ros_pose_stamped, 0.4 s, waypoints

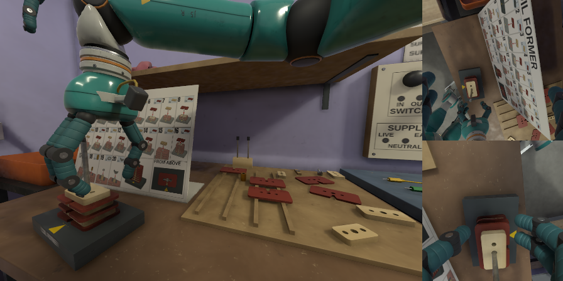R 406 145 106, 0 8 -100, -87 50 4, 51, tips 0 -35 145, 12 33 146, -12 33 146. L 563 292 400, 14 -5 -99, 75 -64 14, 126, tips 0 75 145, 12 -74 147, -12 -74 147. Base. Head -3 6. Camera 184 -5 183, 99 -6 -10, -6 -100 0
right_pose: {position: {x: 0.4055, y: 0.1450, z: 0.1063}, orientation: {x: -0.499, y: 0.866, z: 0.036, w: 0.019}}
right_gripper: {position: 0.0508}
right_thumb: {thumb_x: 0.0000, thumb_y: -0.0347, thumb_z: 0.1452}
right_index: {index_x: 0.0115, index_y: 0.0331, index_z: 0.1462}
right_middle: {middle_x: -0.0115, middle_y: 0.0333, middle_z: 0.1463}
left_pose: {position: {x: 0.5626, y: 0.2919, z: 0.4001}, orientation: {x: 0.904, y: 0.420, z: 0.054, w: 0.054}}
left_gripper: {position: 0.1261}
left_thumb: {thumb_x: 0.0000, thumb_y: 0.0751, thumb_z: 0.1454}
left_index: {index_x: 0.0115, index_y: -0.0740, index_z: 0.1466}
left_middle: {middle_x: -0.0115, middle_y: -0.0740, middle_z: 0.1466}
base: {forward: 0.0000, left: 0.0000, turn_left: 0.000}
head: {pan: -0.059, tilt: 0.098}

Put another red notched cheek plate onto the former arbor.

right_pose: {position: {x: 0.4048, y: 0.0990, z: 0.1088}, orientation: {x: -0.681, y: 0.732, z: 0.027, w: 0.019}}
right_gripper: {position: 0.0649}
right_thumb: {thumb_x: 0.0000, thumb_y: -0.0421, thumb_z: 0.1452}
right_index: {index_x: 0.0115, index_y: 0.0403, index_z: 0.1462}
right_middle: {middle_x: -0.0115, middle_y: 0.0404, middle_z: 0.1463}
left_pose: {position: {x: 0.5629, y: 0.2916, z: 0.4000}, orientation: {x: 0.907, y: 0.415, z: 0.054, w: 0.053}}
head: {pan: -0.061, tilt: 0.100}
